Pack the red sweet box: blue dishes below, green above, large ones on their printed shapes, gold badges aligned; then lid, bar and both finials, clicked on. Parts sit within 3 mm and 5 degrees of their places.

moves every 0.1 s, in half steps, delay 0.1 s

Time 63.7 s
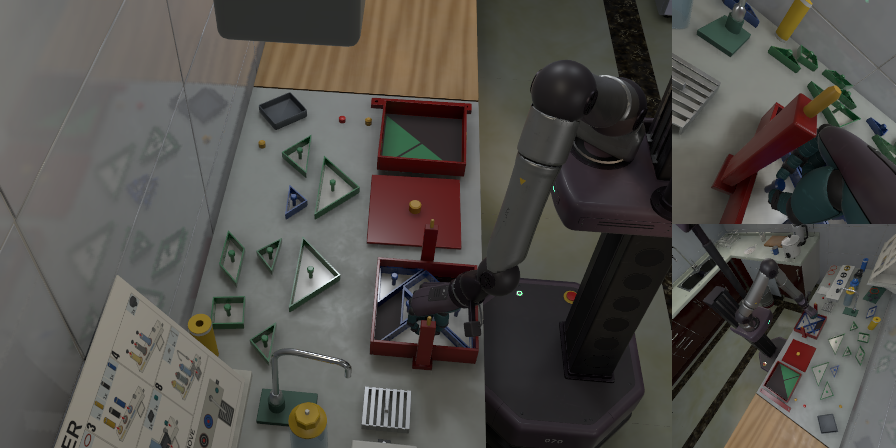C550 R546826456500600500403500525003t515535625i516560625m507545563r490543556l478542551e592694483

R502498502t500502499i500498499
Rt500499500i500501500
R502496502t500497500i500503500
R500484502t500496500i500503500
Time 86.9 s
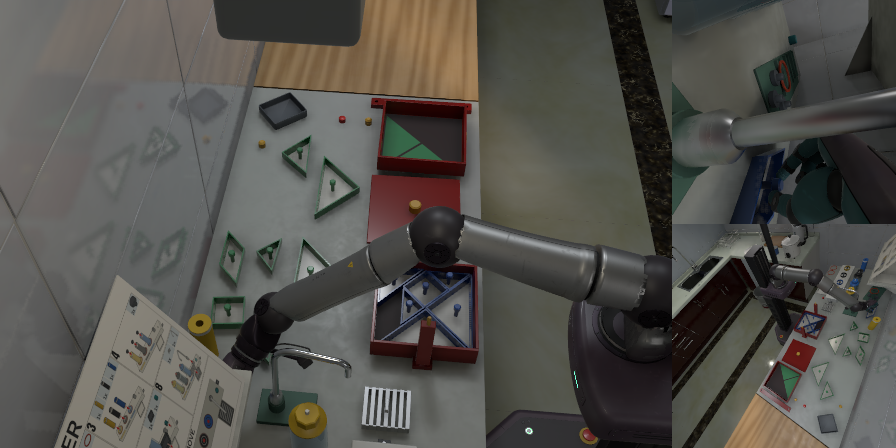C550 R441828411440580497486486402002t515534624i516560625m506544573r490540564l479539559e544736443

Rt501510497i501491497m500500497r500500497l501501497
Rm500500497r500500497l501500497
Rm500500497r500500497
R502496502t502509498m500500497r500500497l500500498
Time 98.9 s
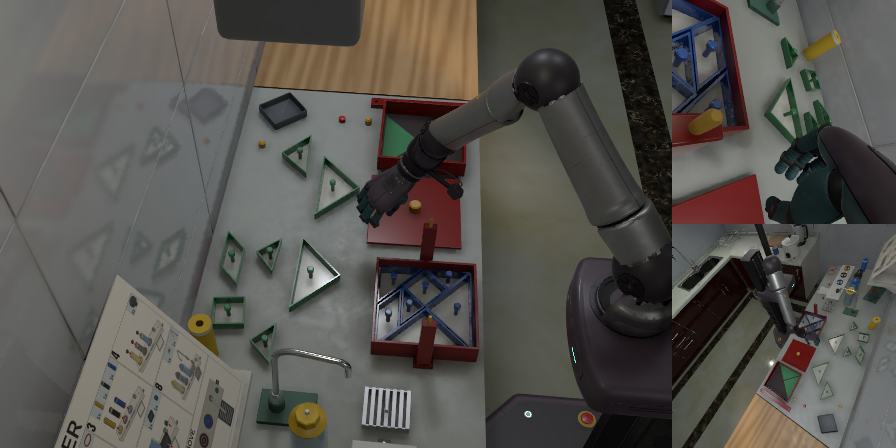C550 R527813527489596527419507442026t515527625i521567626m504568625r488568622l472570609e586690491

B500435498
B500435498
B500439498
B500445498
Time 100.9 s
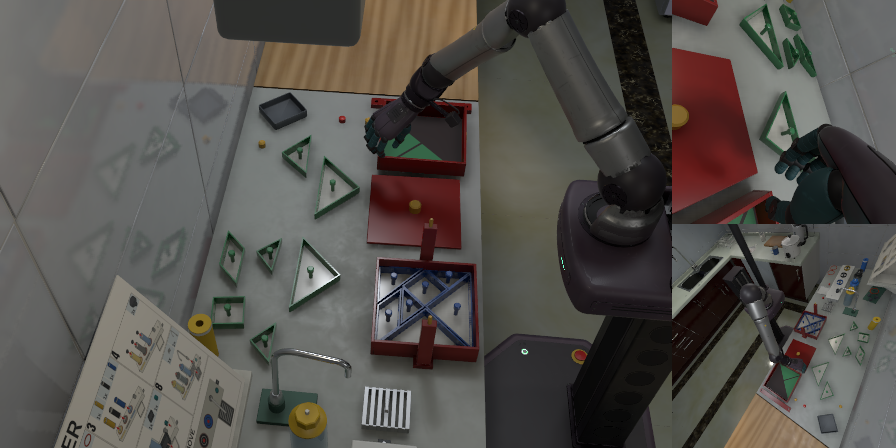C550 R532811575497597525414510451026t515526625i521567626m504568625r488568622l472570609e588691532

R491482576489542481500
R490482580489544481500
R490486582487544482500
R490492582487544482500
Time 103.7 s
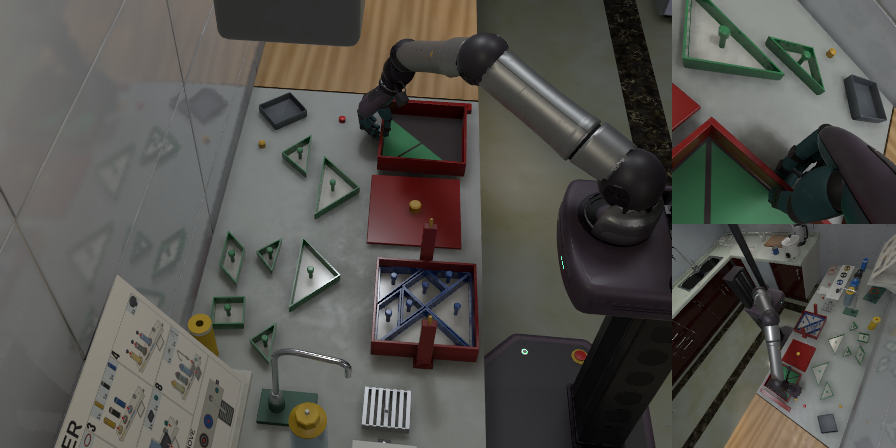C550 R530830604527596501404527500005t515536625i521557626m504555626r488552622l472558609e572723541

Rt500502499i500498499r500497499l500494500
Rt501519494i499489496m500497498r500498499l500494500
Rt504535484i499481492m500494495
Rt506544475i498476489m500490494r501494497
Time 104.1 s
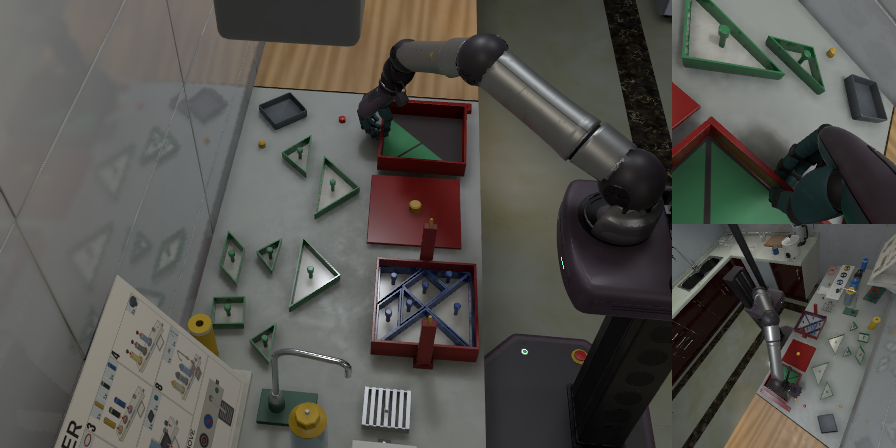C550 R530830605527596501404527500001t517538624i525555625m504553624r487551622l472551609e572724541

Rt505542475i497476488m501490494
hold
R502498498t504540476
Ri498475487
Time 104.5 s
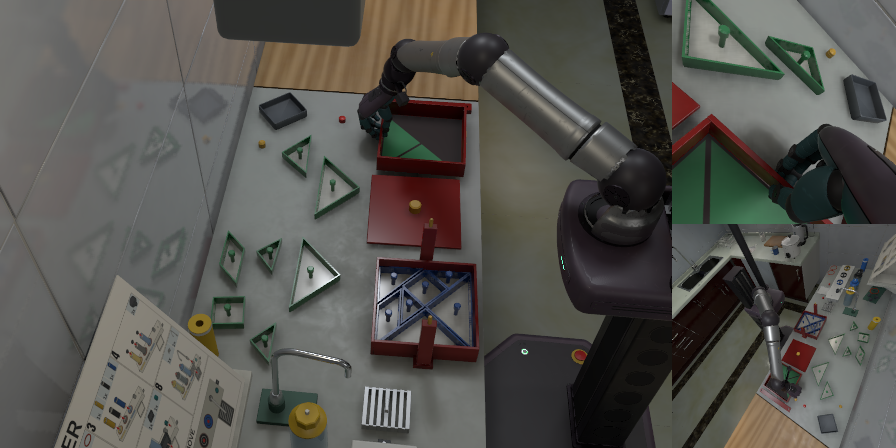C550 R530830605527596501404527499000t517539624i521555626m505554624r488550621l472551609e572723541

hold
hold
R501498496
hold
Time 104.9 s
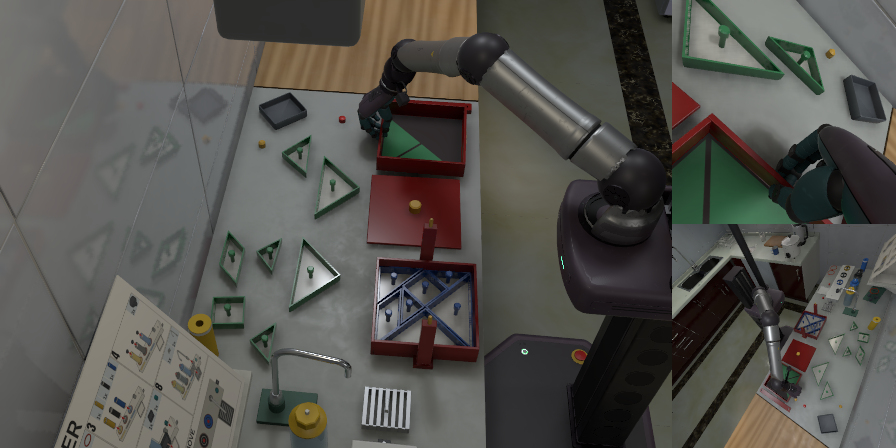C550 R530830605526596501404526499000t517539624i521555626m505554624r488550621l472551609e572723541

Rt503540476r501494497
R501498496
hold
hold
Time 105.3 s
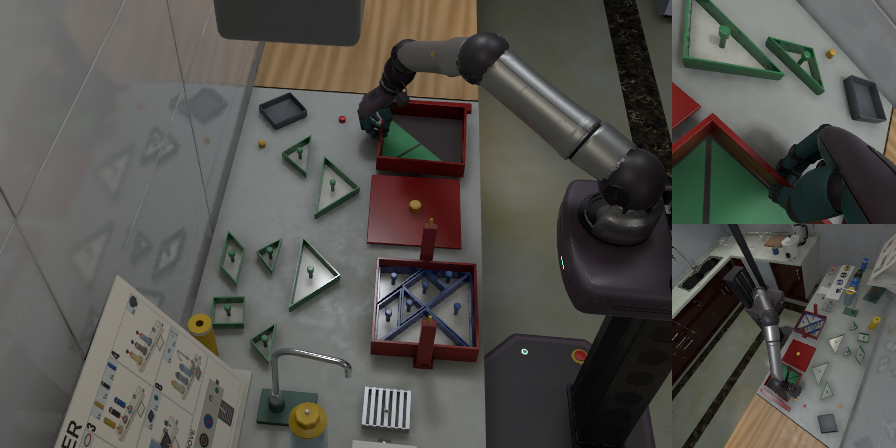C550 R530830604526596501404526499000t517539624i521555626m505554624r487550621l472551609e572723541

R501486496
R501472496
R501452494t502540476m499490495e505468491
R501434492e506456485
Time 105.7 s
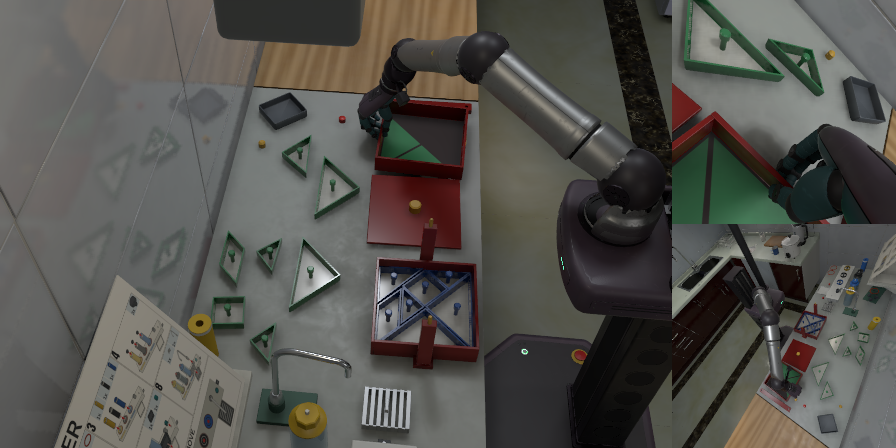C550 R530826604526596501404526499000t517539624i521555626m504553624r488549621l472551609e573721540

R502414484
R500396474
R498384458
R498382444
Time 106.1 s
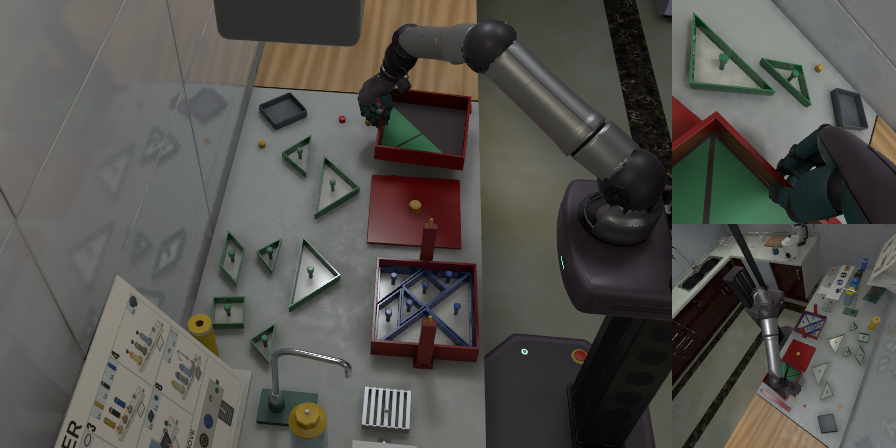C550 R529811600526597501403526500000t517539624i521556626m503553624r488549621l472551609e574710535

R497386426t501539476i498474486m502492496
R497394411e513410421
R495404400
R496414391497500496500
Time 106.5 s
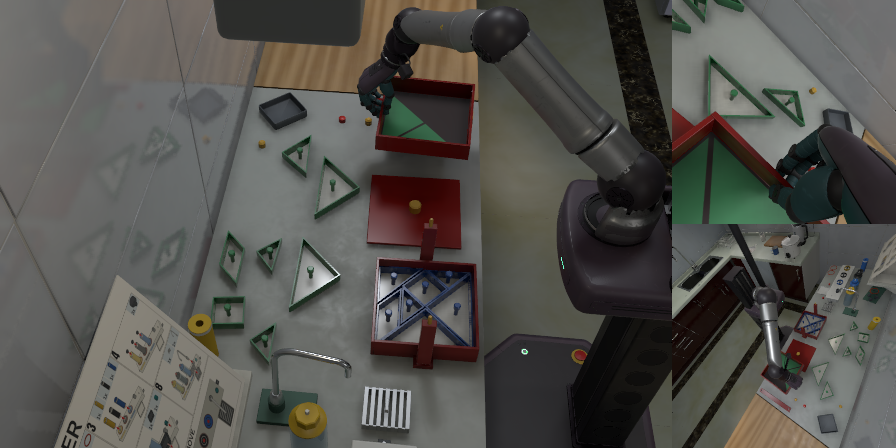C550 R528795587526597501403526500000t517539624i521555626m504553624r488549621l472551609e576696523

R495424383
R494434378
R493444372e529436411
R495452369
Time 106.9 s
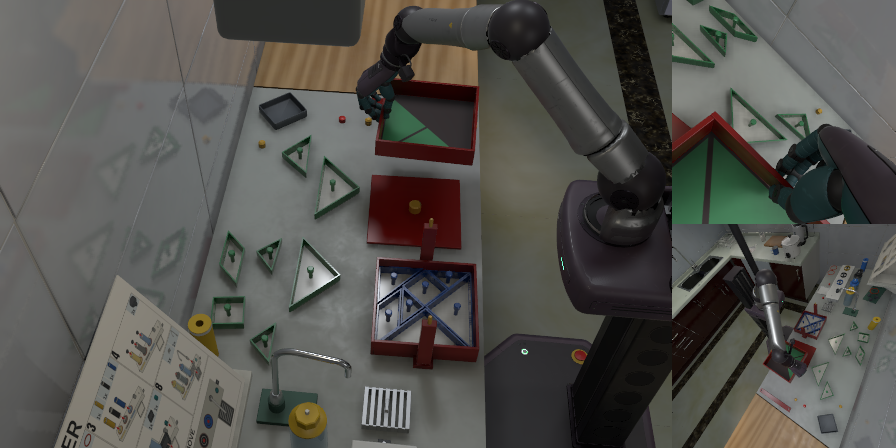C550 R527785568527596501404527500000t517539624i522555626m504553624r488549621l472551609e579684509

R495458367t500539477
R494464365
R492472366500498498500
R494476363
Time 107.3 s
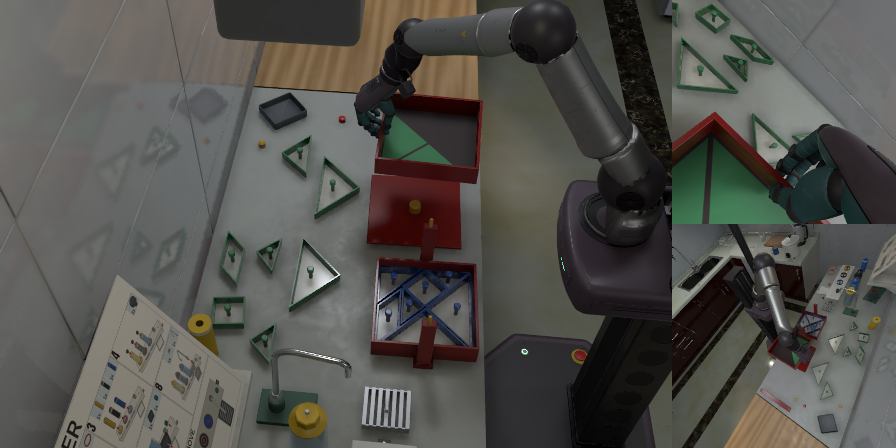C550 R525780547526596501404527499000t517539624i522555626m504553624r488549621l472551609e585676495

R494482363e540468431
R494484363
R494488363
R494492363497498496500
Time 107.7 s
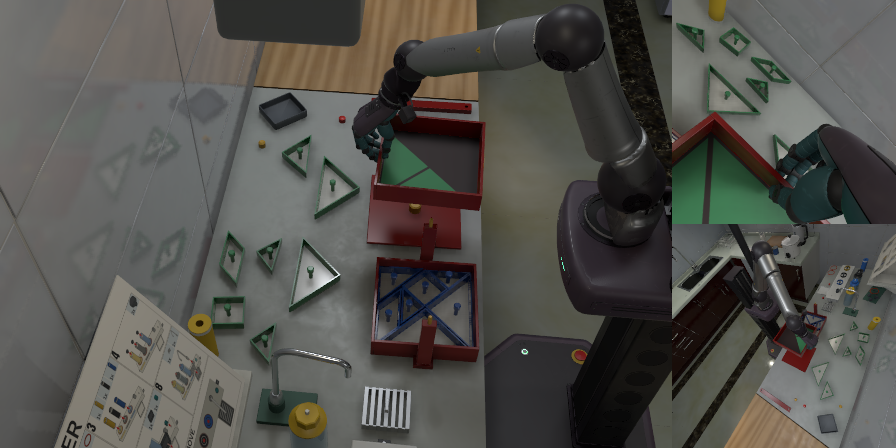C550 R524778529526596501404526499000t517539624i522555626m504553624r488549621l472551609e592671484

R494496363
R494498363
R494500363
R494504363499500496500e522500432
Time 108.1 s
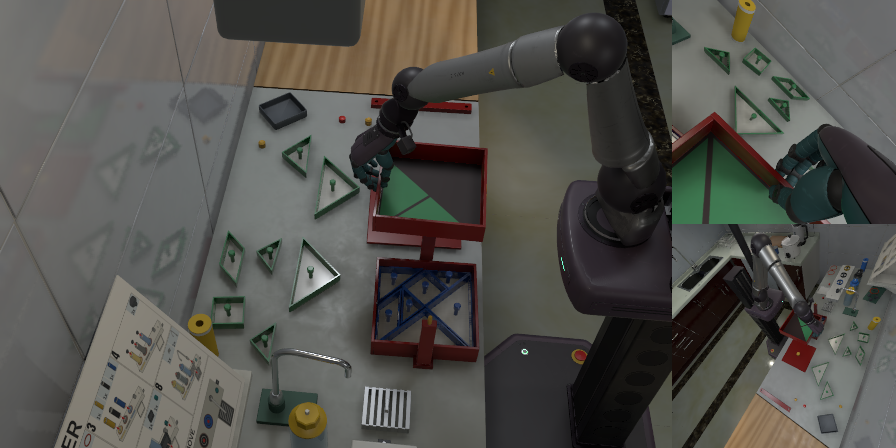C550 R523778505527596501404527498000t517539624i522555626m504553624r488549621l472551609e597669475

R494506365t499539477i497473486m501492497e516508419
R495510369e513514409
R494510380e511518409
R496508393e510520416
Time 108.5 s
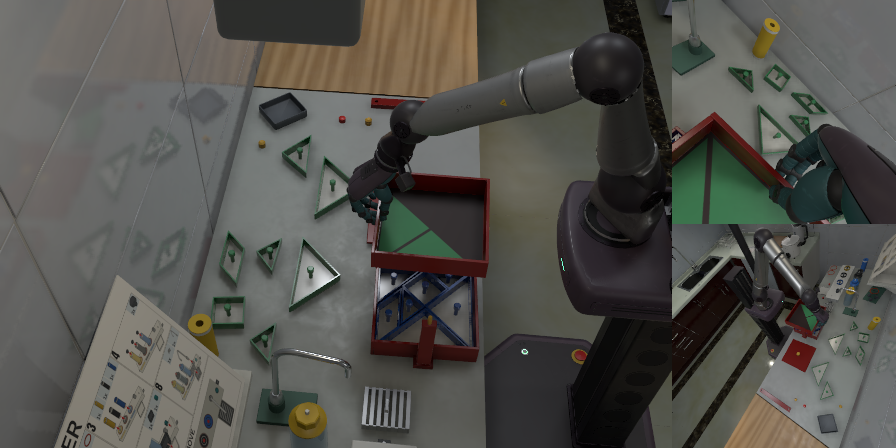C550 R521780484528596501404528498000t517539624i522555626m505553625r488549621l472551609e599670462

R498508415e507520426
R499506437e506516445
R500502462e503512465
Re502506484
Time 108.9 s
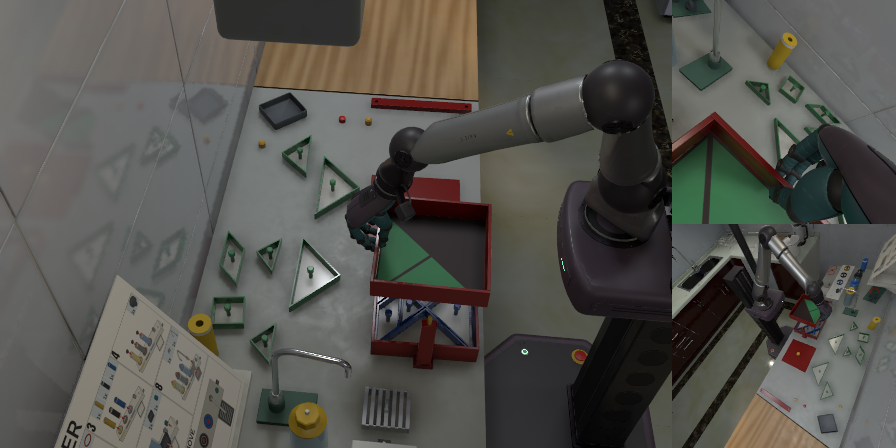C550 R521781474528596501404528498000t517539624i522555626m505553625r488549621l472551609e600673453

R501498494
hold
hold
hold
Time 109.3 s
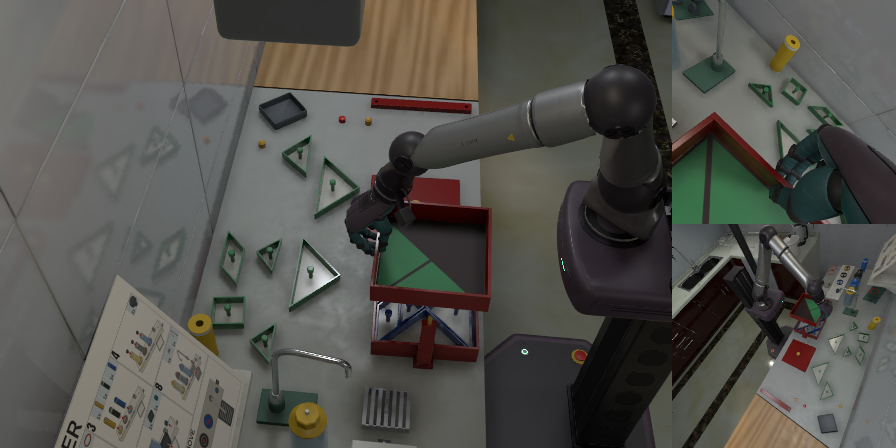C550 R521781474528596501404528498000t517539624i522555626m505553625r488549621l472551609e601673452

hold
R503498506t498539478
R503498508
hold
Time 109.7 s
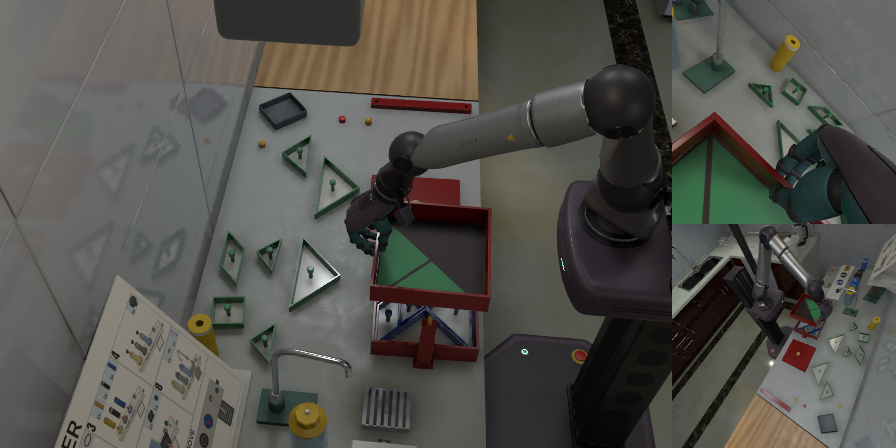C550 R521781474528596501404528498000t516539624i522555626m505553625r488549621l472551609e600673453

hold
hold
hold
R505508503500498500500
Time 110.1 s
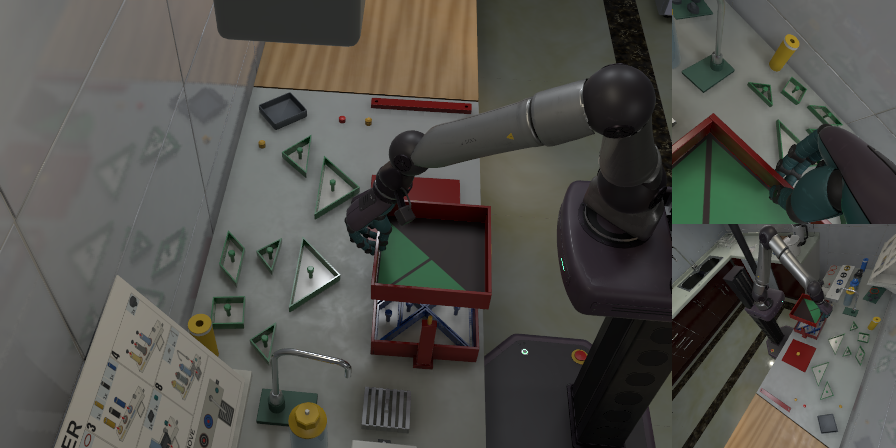C550 R521781475528596500404528498000t516539624i522555626m505553625r488549621l472551609e600673453

R505520503500498502500
R507538505500496502500
R507554503500496502500
R505566503
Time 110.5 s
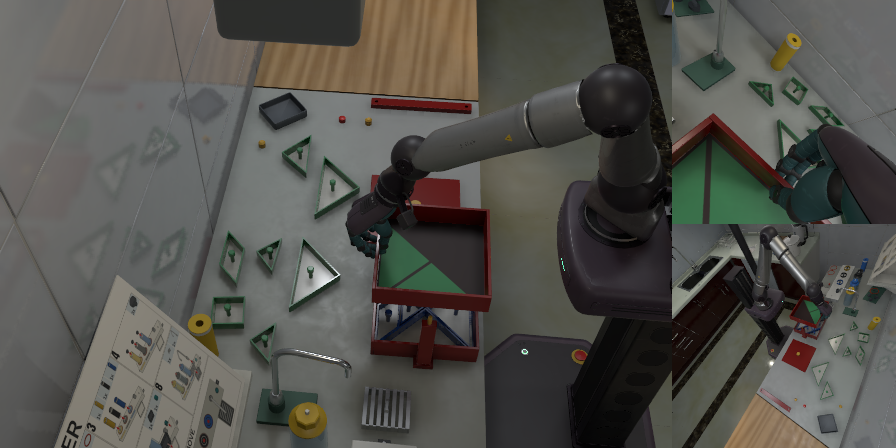C550 R521788475526597501403526496000t516539624i522555626m505553625r488550621l472551609e598674453

R503574504
R503578504
R505578503
R504576501
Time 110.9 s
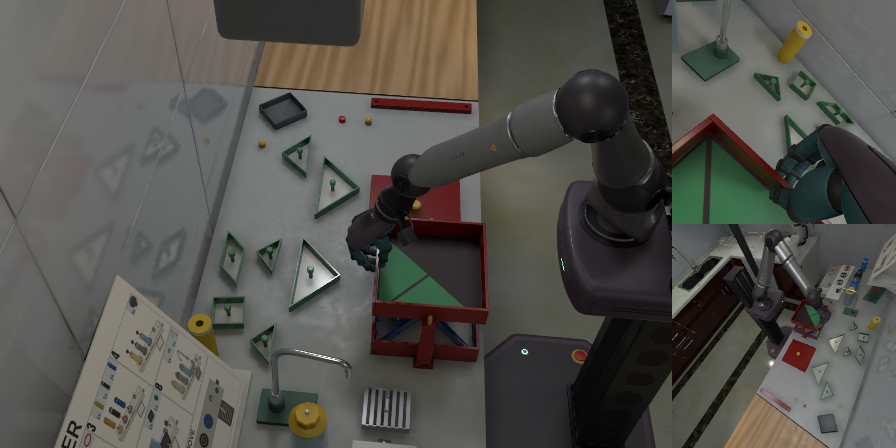C550 R521798475526597502403526496000t516539624i522555626m505553625r488550621l472551609e590678455

R504572501e449524526
R502562502e454522529
R502552502e460520528
R502542502e467518521
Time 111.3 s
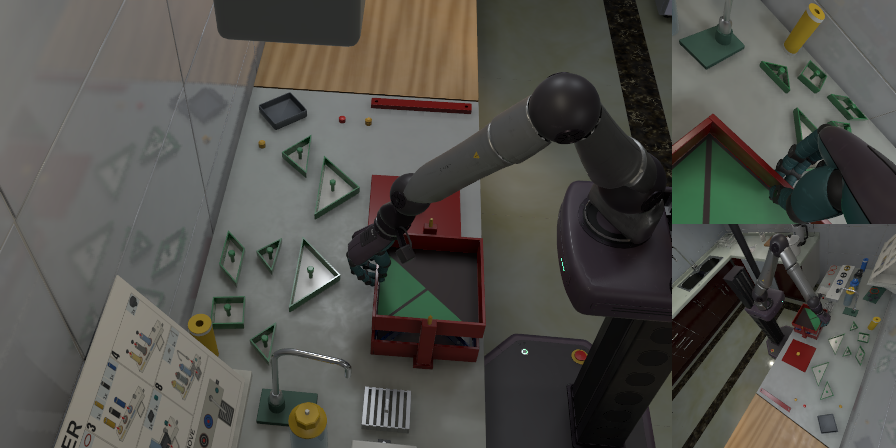C550 R521809475526597502403526496000t516539624i522555626m505553625r488550621l472551609e583681459

R502532502e474516514
R502520502e481512509
Re490508501
Re495504497
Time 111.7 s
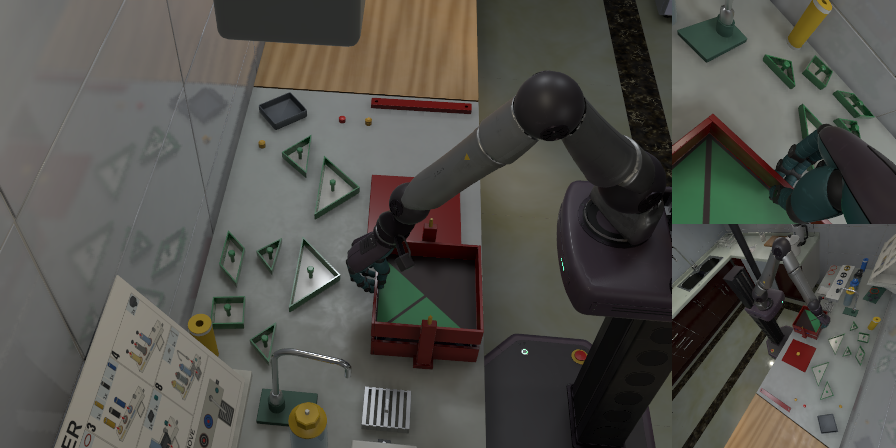C550 R521814475526597502403526496000t516539624i522555626m505553625r488550621l472551609e580683462

Re497504494
Ri497473485e499504492
Re499504492
Re499504492
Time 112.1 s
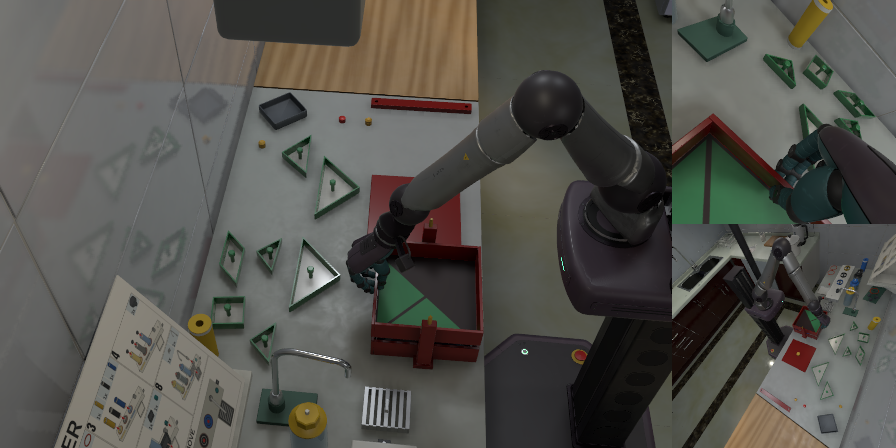C550 R521814475525597502403526496000t516539624i521555626m505553625r488550621l472551609e580683462

Re499504492
Re499504492
R505502503502500498500e498508486
R505506505503502495500e497512478
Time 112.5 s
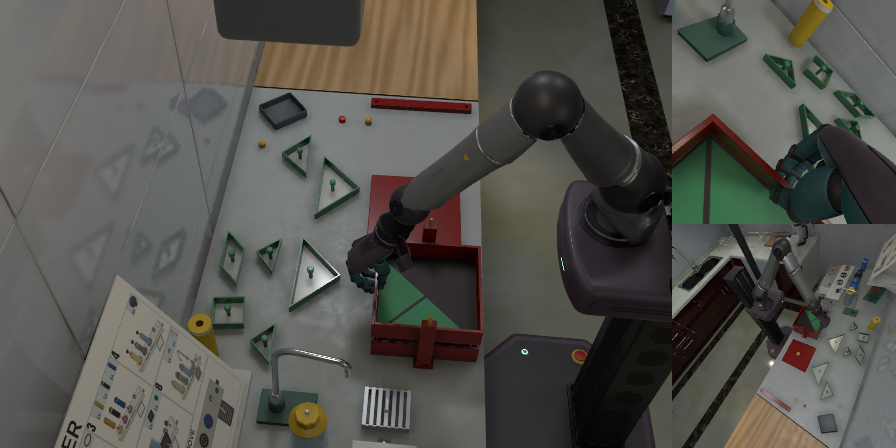C550 R521814475526597502403526496000t516539624i521555626m505553625r488550621l472551609e580683462

R505510505503502493500e494516471
R505510505503502493500e493518469
R505512503503500493500e492518475
R504512501e491516481
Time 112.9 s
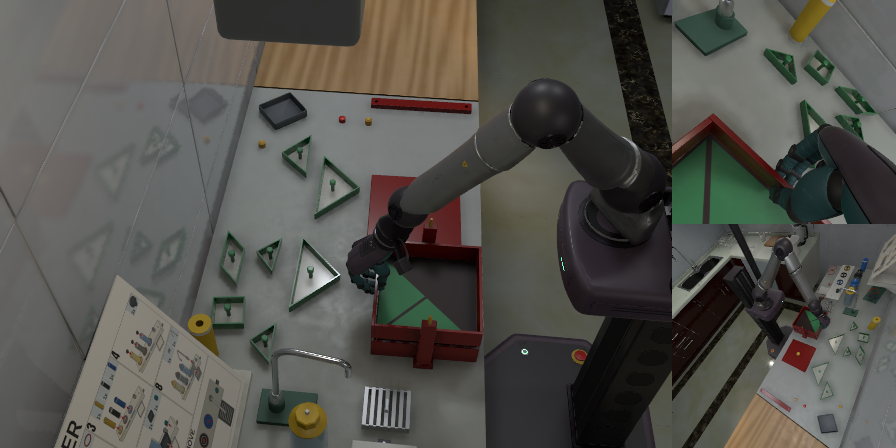C550 R522816475528596504404528497000t516539624i521555626m505553625r488550621l472551609e579685458

R500510500e492514487
R497506496500500498500e493510491
R497506496498500500500e491504505
R500506498496500503500e489498524
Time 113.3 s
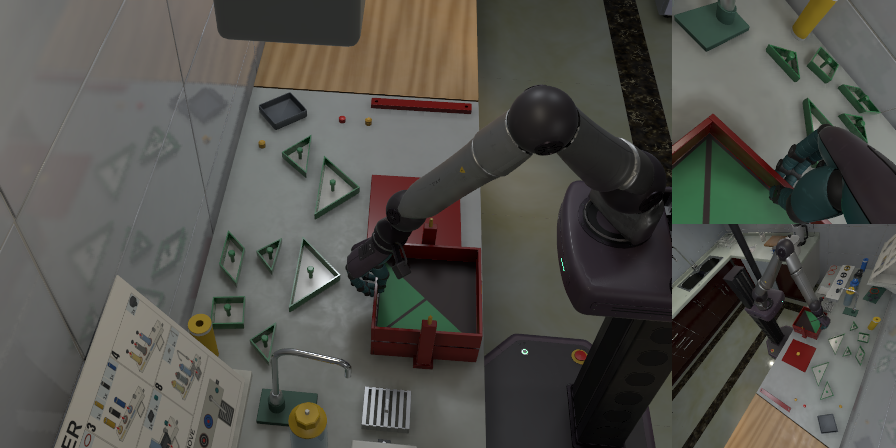C550 R521817475528596504404528497000t516539624i521555625m505553625r488550621l472551609e578686458

R503506504494500503500e490494540
R505504505495500505500e491492546
R507502505e495496533
Re496498517
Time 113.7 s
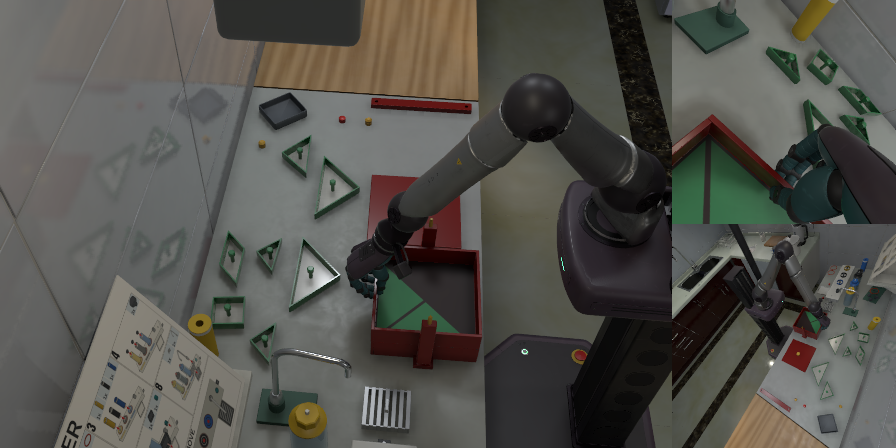C550 R521818475525597502403525497000t516538624i521555625m505553625r487550621l472551609e576685465

Re498502500
Re499504494
Re499504492
Re499504492
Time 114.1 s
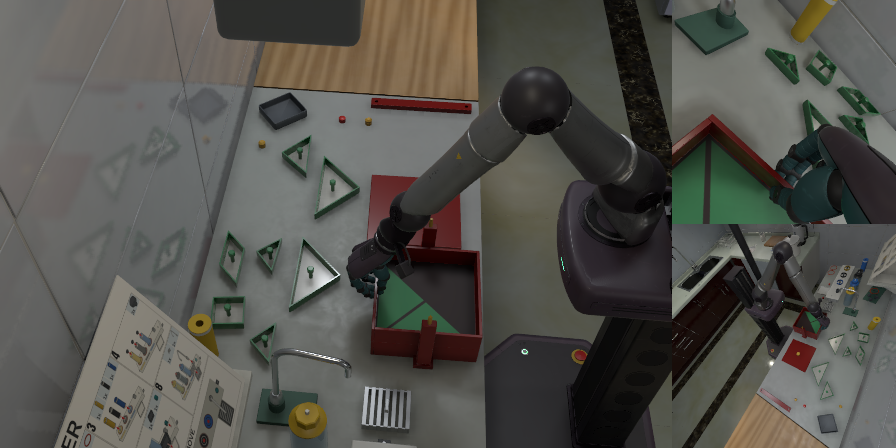C550 R521818475525597502403525497000t516539624i521555625m505553625r487550621l472551609e576684466

Re499504492
Re499504492
R502498502500500500500t499530485i498478489m500494497r501496498
Rt498511496i499492497m500498499r500499499
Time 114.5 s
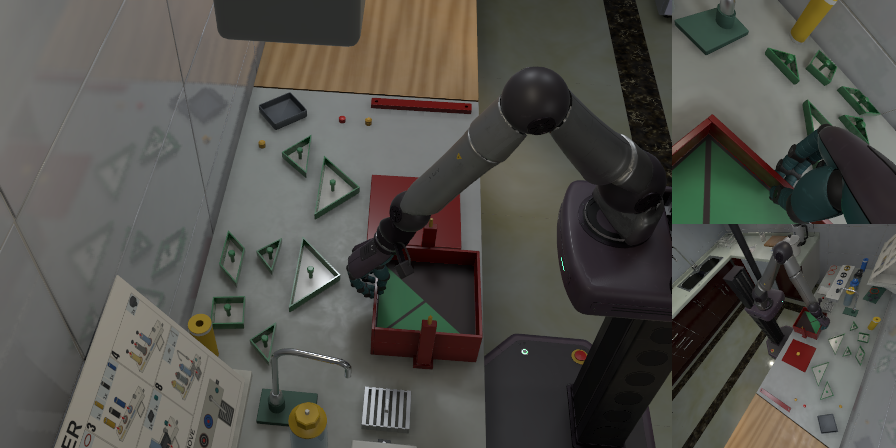C550 R521818475525597502403525497001t516538624i521555625m505553625r488550621l472551609e576684466

Rt500499500i500501500m500501500r500501500l500501500
Rt500497500i501503500m500503500r500503500l500504500
R503496504t500496500i501505500m500505500r500505500l499506500
R504486501t499488500i500513500m500511500r500517500l500514500
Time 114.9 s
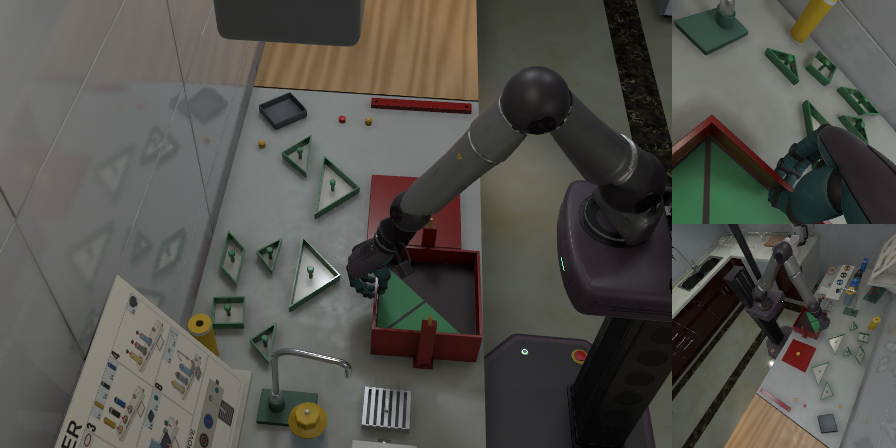C550 R521818475525597502403525497007t516535624i522558626m505556625r488553621l472554609e576684466

R502476502t499490500i500511500m499511501r500515501
R502476502t499493500i499507500l500509500
Rt500499500l501507500
Ri500499500m500501500r500501500
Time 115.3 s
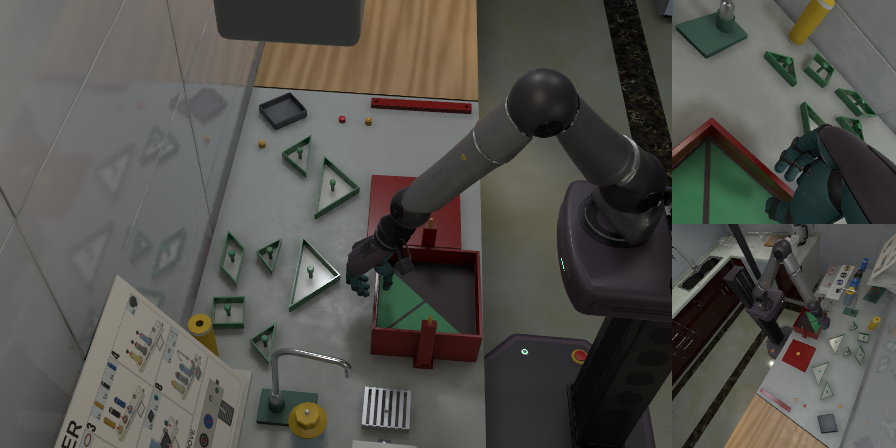C550 R521815475525597502403525497027t515526624i521568626m504567626r487567622l472568609e579683463

R502496502i500499500
Rl500501500
hold
hold
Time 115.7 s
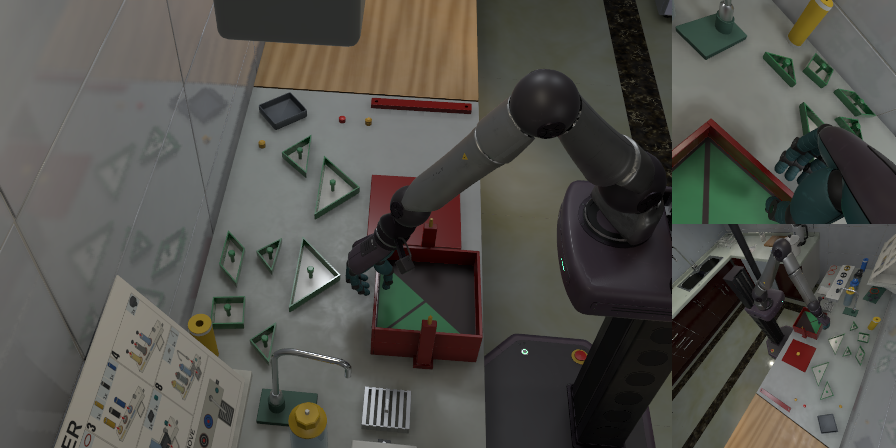C550 R521815475525597502403525497026t515526624i521567626m504567626r487568622l473570609e579683463

Rt500496501i500506501m500497497r500499499
Rt499484502i498518502m500484486r501488493l501494499
Rt500471501i496530500m501476467r502477477l504480489
Rt500467498i494530497m502482461r502474457l507470471
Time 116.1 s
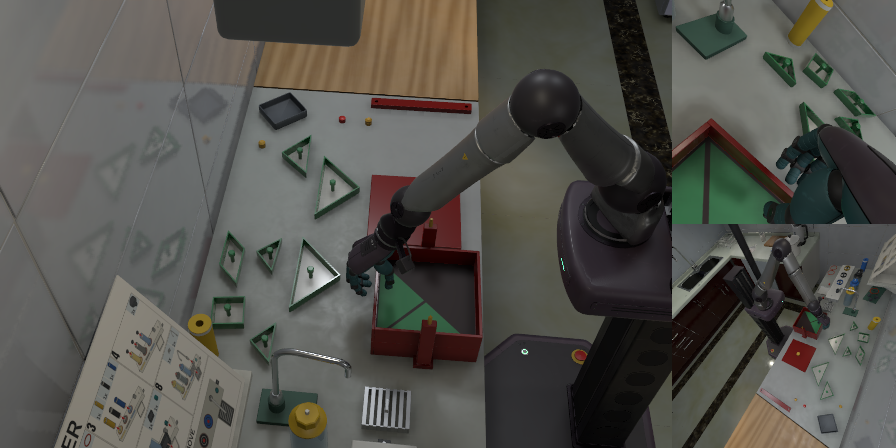C550 R521815475525597502403525497049t515505627i518591627m505548603r487549606l475555603e579683463

Rt501476496i496521496m502492465r503485454l505476460
Rm501498483r501496470l503490466
Rm500499494r499502490l501498481
Rm500500496r500501497l501500494
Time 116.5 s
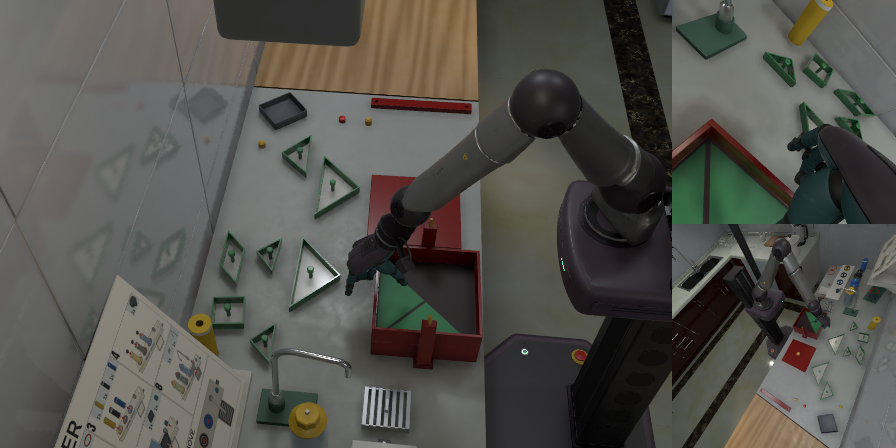C550 R521815475525597502403525497071t515488623i515606624m506543578r490540568l479538564e579683463

R502496502498500500500t500510502i500494502r500500498l500501495
R499480504t500517502i500488502
R493460507498496502500t500516501
R475444520499486506500t500511500i500489500
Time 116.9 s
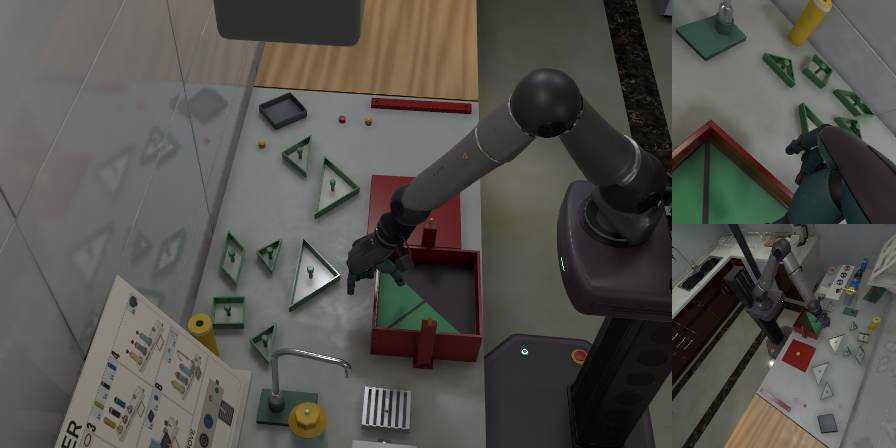C550 R521813475525597501403525496052t516502625i515595626m506543574r490540566l479539560e580682462

R454440531497476510500t500510499i500490499
R434450546496468515500t499514500i499490500
R423468554496462517500t500514500i500489500e473502591
R416486559495458519500t500511500i500488500e459516603
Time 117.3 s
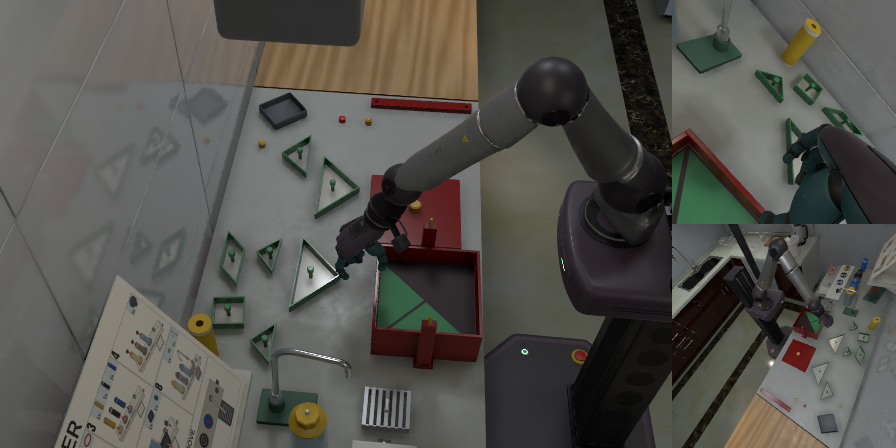C550 R510805482517598504404518479028t515519624i515581626m506543574r490540566l479539560e580680470

R414500561493456519500t500509500i500488500
R414512561491456520500t500508500i500488500
R414524561491456520500t500501499i500496499
R420544558491460520500t501516495i502482495m500500498r500500498l500500498
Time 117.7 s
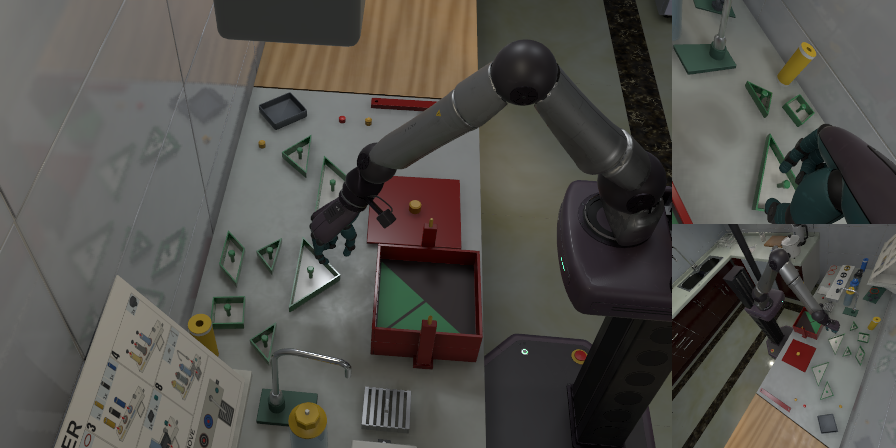C550 R496807491507600503411507456015t515526624i515569625m506543574r490540566l479539560e572686485

R429558551490464518500t500503499i500495499m499500500r500500499l501500500
R449564538494474513500t501518495i502482495m500500498r500500498l500500499
R469558523495484509500t500495503i499505503m500500501r500500501l500500501
R487538510t501506499i501494499m501500500r500501500l500500499
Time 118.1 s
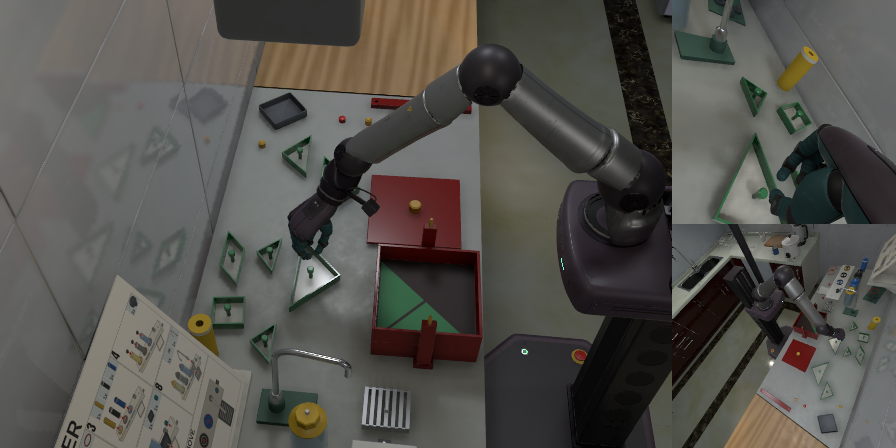C550 R488816497500600500417500444000t516536622i516558624m506543573r490540565l478539559e564697496

R497520505t499491503i498508503m500500502r500500501l500500501
Ri499506501
R502502502500500500500t499493502
hold
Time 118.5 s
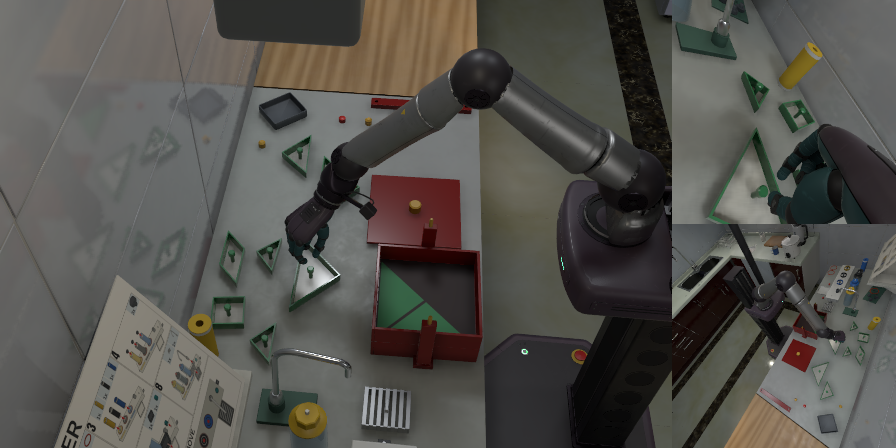C550 R487818497500600499418499443009t515530624i515564625m506543575r490540566l478539560e562700497

hold
R502510500
R504522497500498500500
R504536497e486526514
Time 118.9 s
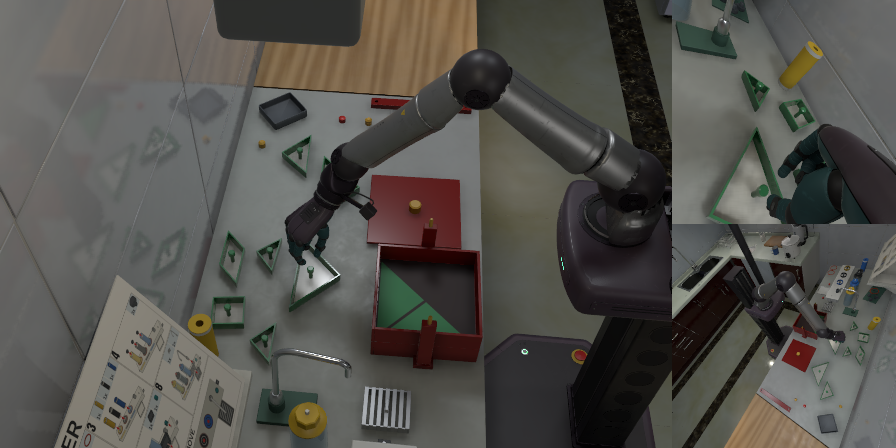C550 R488820497500600499418500443010t515529624i515565625m506543575r490540566l478539560e562700497

R502544500e484532516
R502544502502500500500e484532516
R502536502t500506500i500496500
R502524500
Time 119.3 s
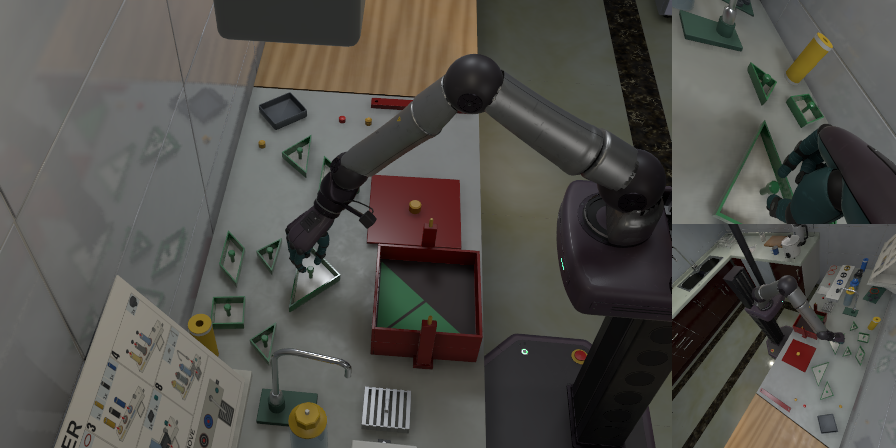C550 R488826497500600500418500442009t515530625i515564625m506543575r490540566l478539560e560705500

Rt500506500i500496500
R502506500t500505500i500496500
Rt500501500i500499500
Rt501505498i501496499m500500499l501500499
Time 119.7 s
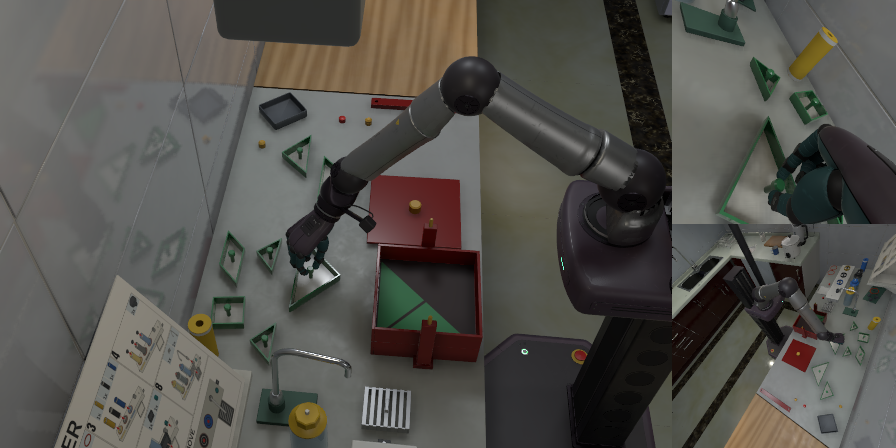C550 R488828497500600500418500442003t515534625i515561626m506543574r490540566l478539560e559706500

Rt501509496i501492497m500500497r500500497l501500497
hold
Rt501510498i501492498m500500497r500500497
Rm500500497r500500497l501500498
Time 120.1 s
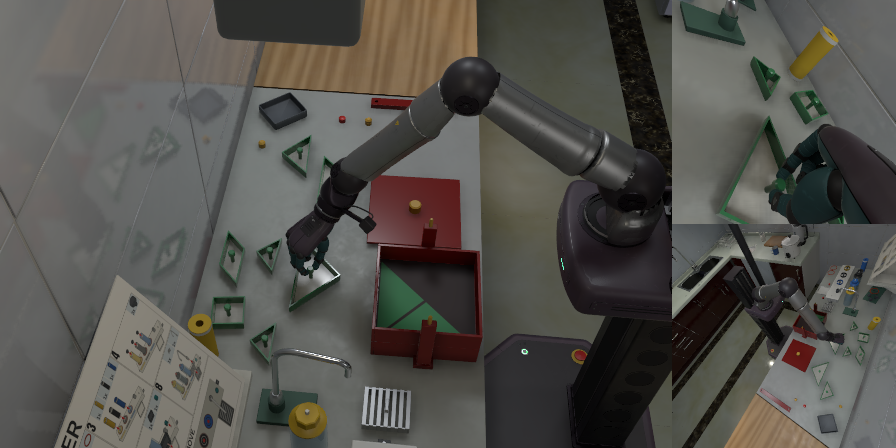C550 R488828497500600500418500443002t515534624i516560625m506544571r490540563l479539557e559706500

Rm500500497l501500498
R502496500t501509497m500500497r500500497l500500498
R502482500m500500497r500500497l500500498
R504462499
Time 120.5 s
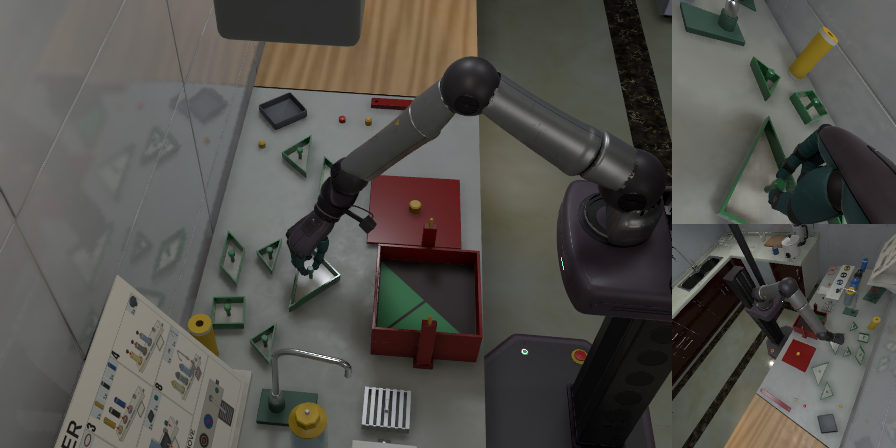C550 R488827497500600500418500443002t515535624i515560626m507544568r491540559l479539554e559706500

R510430497m500500497r500501498l500501498
R519404493
R536384485m500500497r499501498l500501498
R555376476
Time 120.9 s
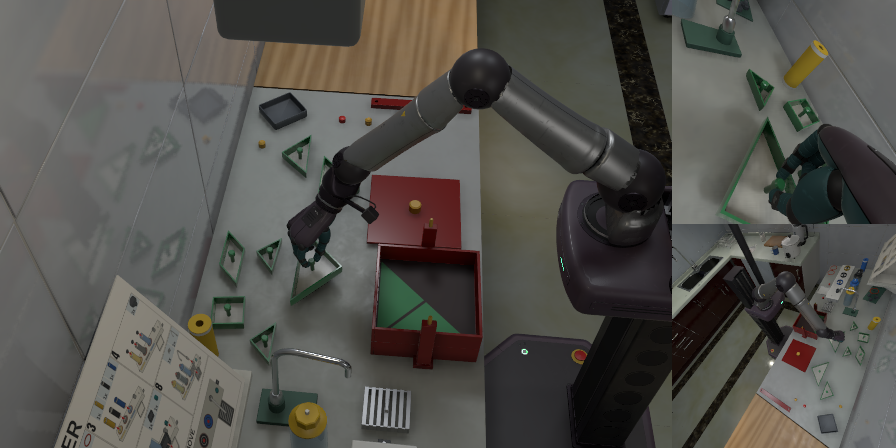C550 R490816496500600500418500443002t515535624i515560626m507544565r490541558l479540552e564696497

R576380465
R592394454m500501498r500502499l500501499e595400472
R609414446498498498500e600408477
R621436442
